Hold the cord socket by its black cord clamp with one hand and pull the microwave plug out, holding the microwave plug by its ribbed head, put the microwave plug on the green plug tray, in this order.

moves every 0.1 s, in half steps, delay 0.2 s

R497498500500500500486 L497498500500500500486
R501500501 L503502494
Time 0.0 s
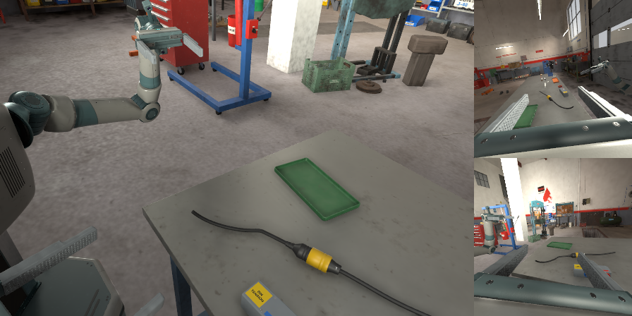C535 R464591312558510581578521441128e378654248 L461569464551507414414501449128e409646537

R507502502498504504472 L510508485501498501472
R517506501498506507500 L525520463504496504500
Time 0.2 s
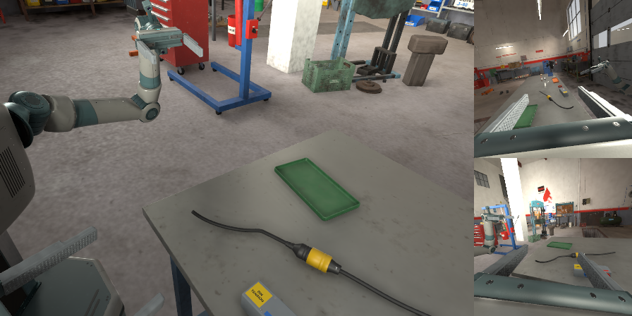C535 R464591312558510581578521441114e378654248 L461569464551507414414501449114e409646537

R525510501497510511486 L542532442507492507486
R537514501494514514500 L556542420510490510500
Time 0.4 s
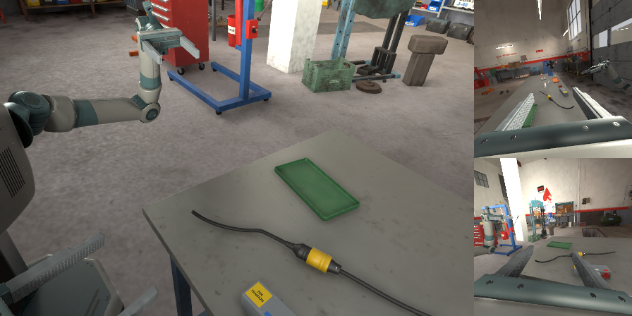C535 R466592312559511580577522440100e378654248 L462570462551508415414501449100e410646536

R545518504494518517486 L567550405511488512486
R554518507492520521500 L574554395514486512500e558492448
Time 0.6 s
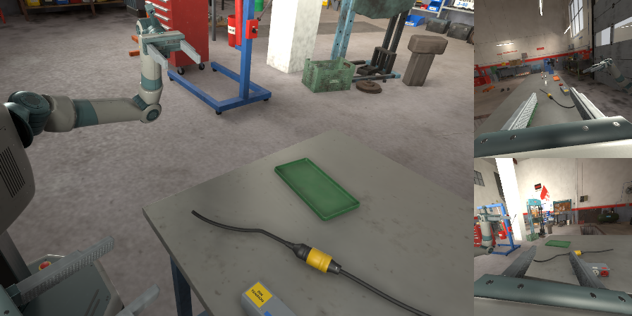C535 R468593312561514578574524438086e379652247 L466573457553511416415500447086e412645535

R556520510492522521486 L576556391514486512493
R556520510491522522500 L576556388514486512500
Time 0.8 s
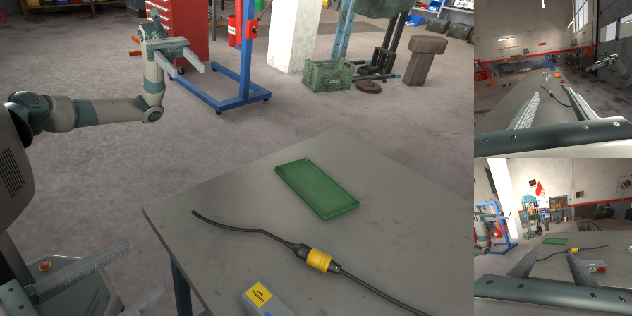C535 R472594312564519574570526433072e380649247 L472578449555516418417499444072e416644531

R556520513491522522497 L577554386512486513500
R555518515491522522500 L577554386512486513500
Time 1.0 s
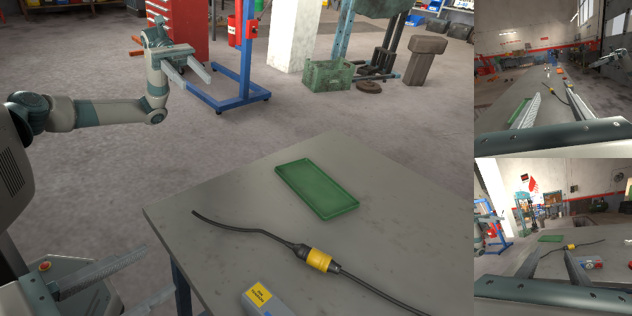C535 R477596313567524570564529429058e383646247 L478582440558521421419498441065e421644526

R555518517494524522500 L579554388514484515500
R555518517494524522500 L577554389515484513500
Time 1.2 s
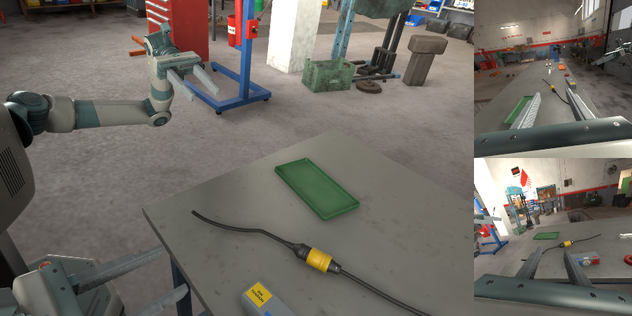C535 R482598314569530566558531425055e386643248 L484586431560526424422498438065e426643520

R553518519492524521500 L577552389514484512500
R552516520491522522500 L576552388514486512500
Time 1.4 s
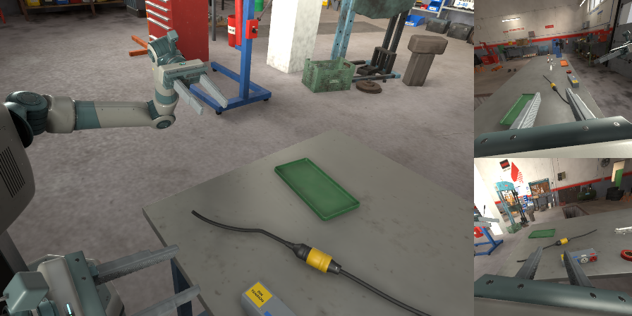C535 R486600316571536561551533421055e390640249 L491591422561531427424497435065e432641514

R549516523491522522500 L576554388512486513500
R550516524491522522500 L577556389514486515500
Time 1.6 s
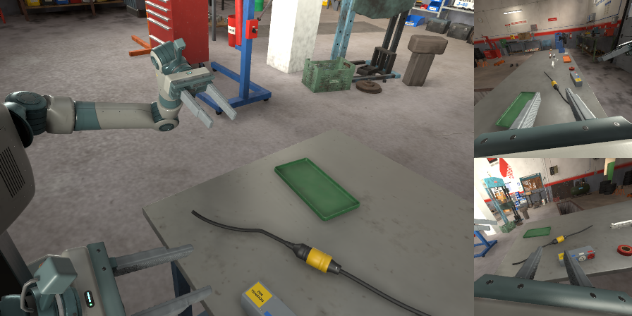C535 R490601317572541556544534417055e394637251 L497595414563536431427497432065e437640506

R549516526491522522500 L577556389514484515500
R547516527491522522500 L577558389512484513500
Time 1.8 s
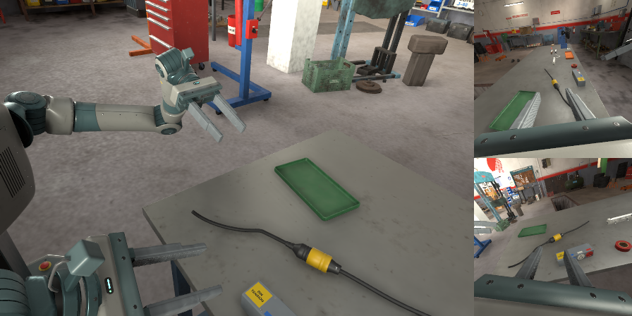C535 R494603319572547550537535414055e399634254 L503599405564540434429497429065e441638498

R547514527491522522500 L577558392514484512500
R546514528492522521500 L576560394514486512500
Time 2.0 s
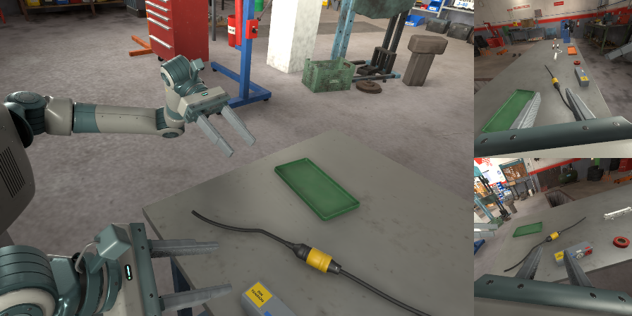C535 R498604321572553545530535411055e404631257 L509604396565545439432497426065e444637489

R544514530492522521500 L577562395514486512500
R544516530492522521500 L577566398514486512500
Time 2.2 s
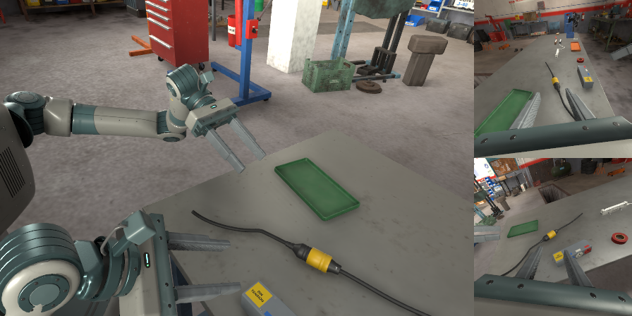C535 R502606323571558540523535409055e408628261 L515609388565550443435497424065e447635481

R543516531491522522500 L577570401512484513500
R539516530492522521500 L574574409512486513500
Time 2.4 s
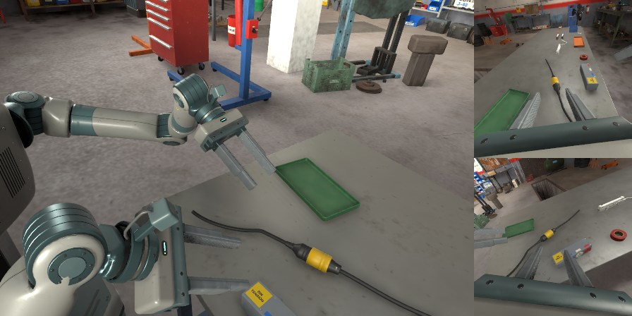C535 R506607325570563535515534407055e413625265 L521614379565554447438498421065e449633472

R533514529494520520500 L568578420511486512500
R525510523495516515500 L556570440511488509500
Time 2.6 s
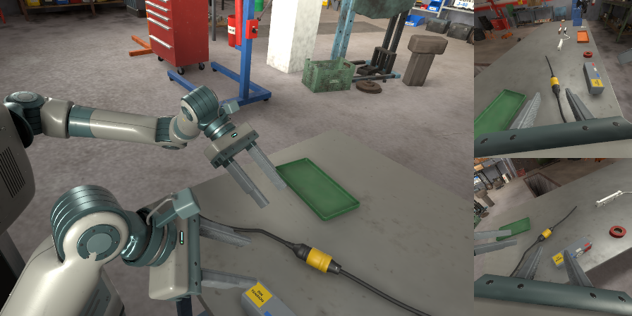C535 R509609327567568529508533406055e417622269 L527620372565559452441498419065e450632463

R518506519495512513500 L541560459508490506500e499502432
R512502513 L525540477e499506455
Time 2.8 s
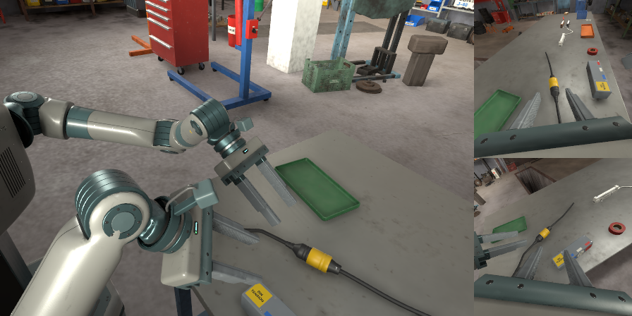C535 R512610329565571525502532405055e420620273 L532626366565562456444499417065e451631456

L513522491503496503500
hold
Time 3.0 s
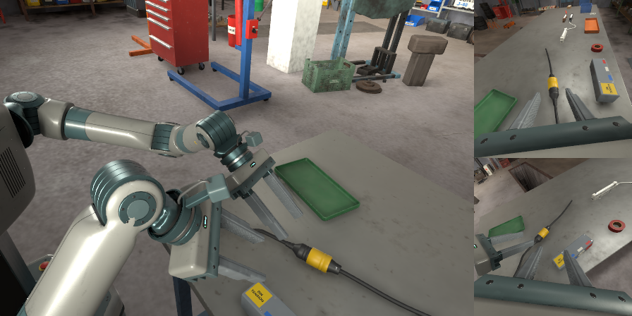C535 R513610330564574523498531405055e422618275 L535630363565564458446500416065e451631452

hold
hold
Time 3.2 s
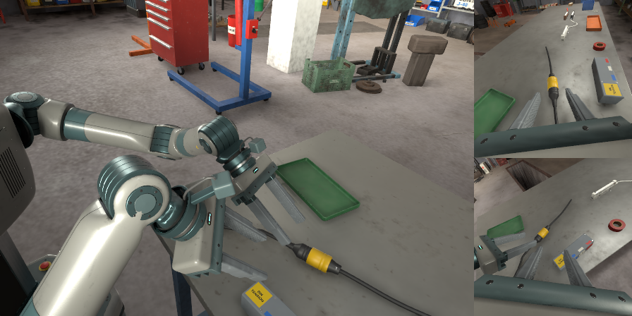C535 R514611330563574522498531405055e423618276 L536631363565564459446500416065e450631450

hold
hold
R497498503
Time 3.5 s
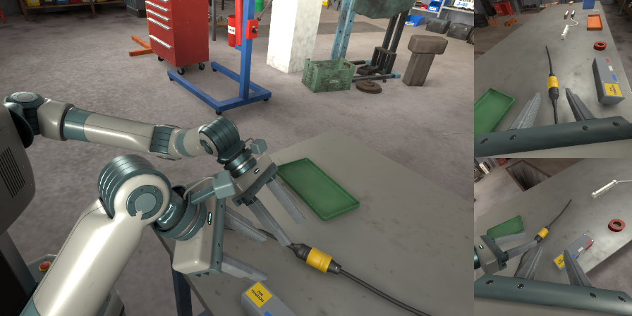C535 R514611330564574522498531405055e423618276 L536631363565565459446500416065e450631450

R496496504 L496496504
hold
L497496506
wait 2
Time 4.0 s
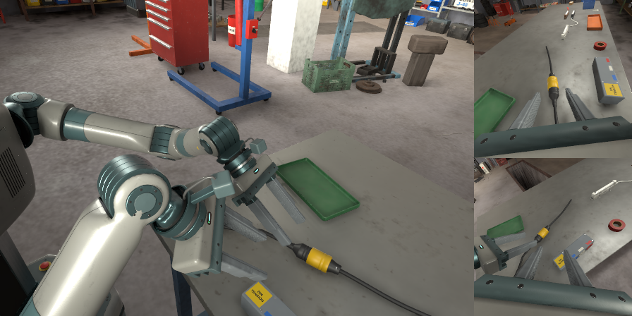C535 R514610331564574522498531405055e423618276 L536631363565565459446500416065e450631450

hold
L499498501
L503504500
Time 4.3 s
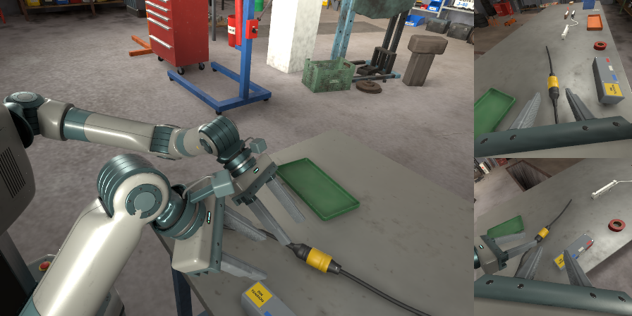C535 R513610331564574522498531405055e423618276 L536631363564565459446500416065e451631450

L507514496
L516530491499502499500
L523544487
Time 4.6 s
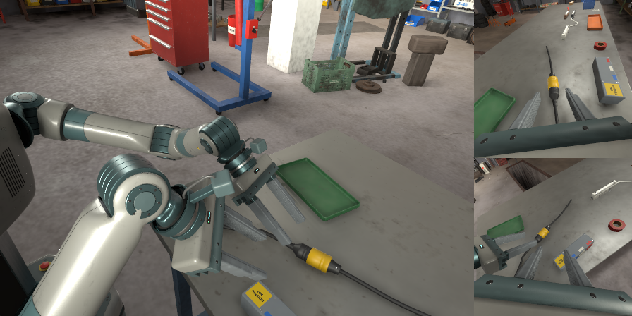C535 R513610331564574522498531405055e423618276 L536632363564565459446500416065e450631450

L526548487
L524546488500502500500
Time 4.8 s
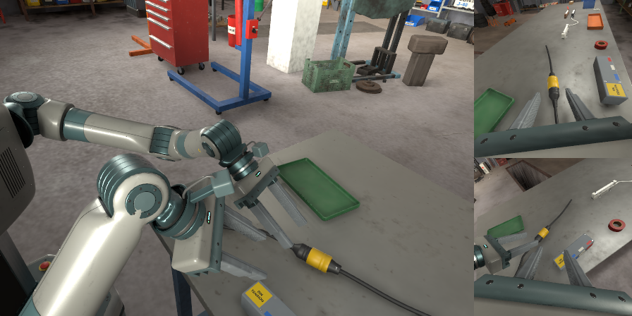C535 R513610331564574522498531405055e423618276 L538635362564564459446500416065e450632449

L520538489
L514530492
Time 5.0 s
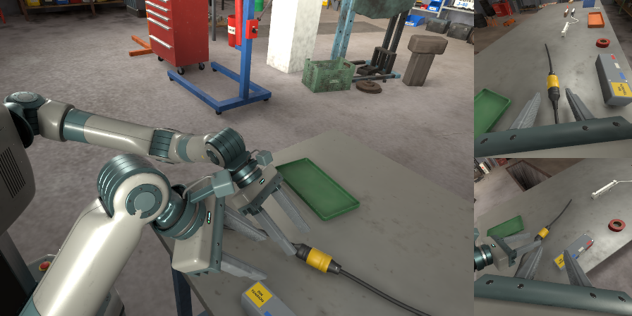C535 R514610331564574522498531405055e423618276 L540639361564564458446500416065e450634448

L509518495
hold
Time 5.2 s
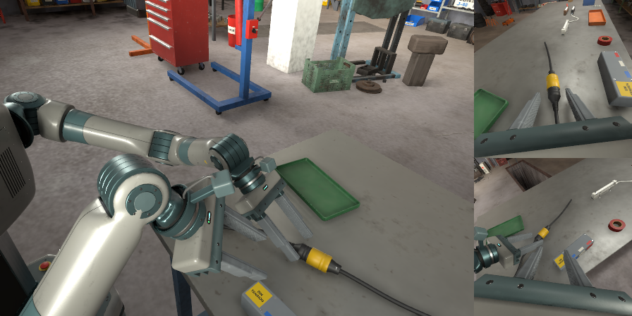C535 R513610331564574522498531405055e423618276 L542642360564565458445500416065e450634447

hold
L499498501500500500460
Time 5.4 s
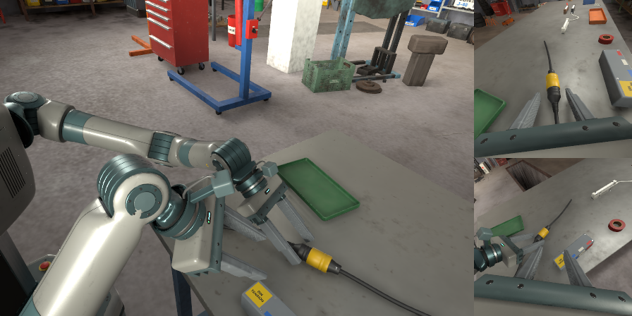C535 R513610331564574522498531405055e423618276 L543643359564565458445500416065e449635447

L497498503500500500460
L497498503500500500460
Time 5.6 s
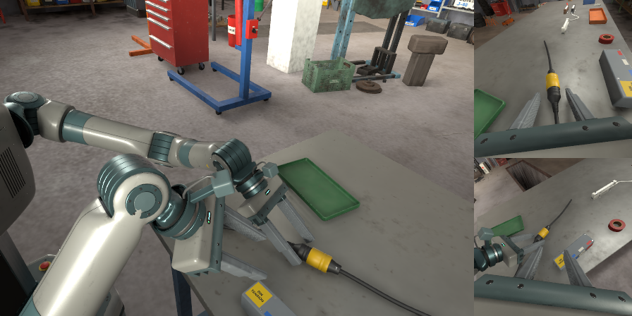C535 R513610331564574522498531405055e423618276 L543643359564565458445500416054e449635447

L497498503499500499490
L497498503499500499490
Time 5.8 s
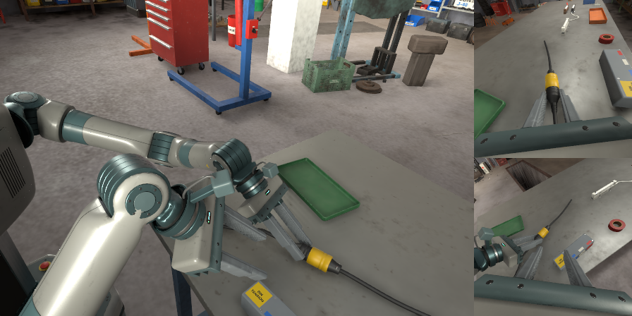C535 R513610331564574522498531405055e423618276 L543643359564565458445500416033e449635446

L497498503500500500490
hold
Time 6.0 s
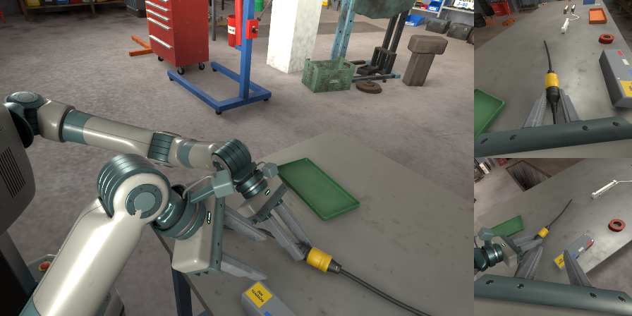C535 R513610331564574522498531405055e423618276 L543643359564564458445500416033e449635447

hold
hold
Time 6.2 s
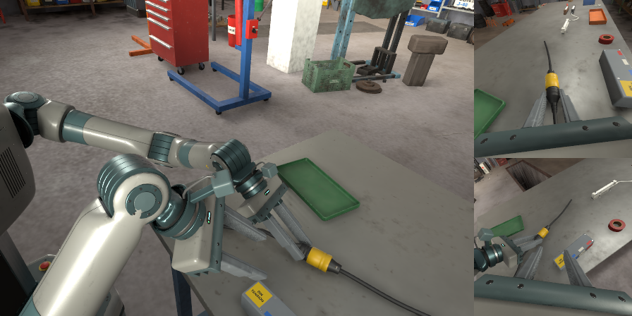C535 R513610331564574522498531405055e423618276 L543643359564564458445500416033e449635447

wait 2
R505500509498504504500 L494492503
R512504516497508508500 L487486501
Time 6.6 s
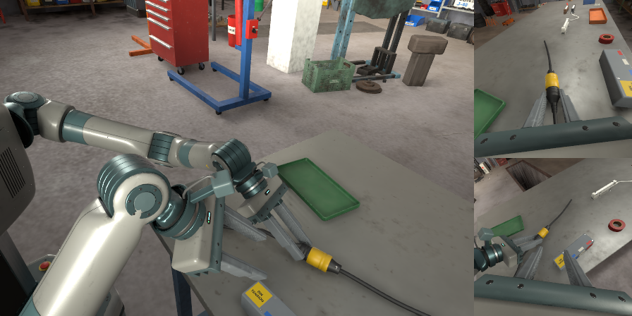C535 R513610331564574522498531405055e423618276 L543643359564564458445500416033e449635447

R525512526494516517500 L473480503
R534520536492522521500 L459478503
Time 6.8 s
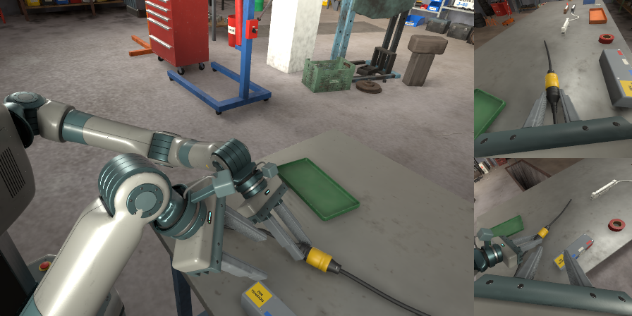C535 R514611331563575521496530405055e424617278 L542643359564565458445500416033e450635447

R541526544489526527500 L442480505
R542530551489528529500 L428484505
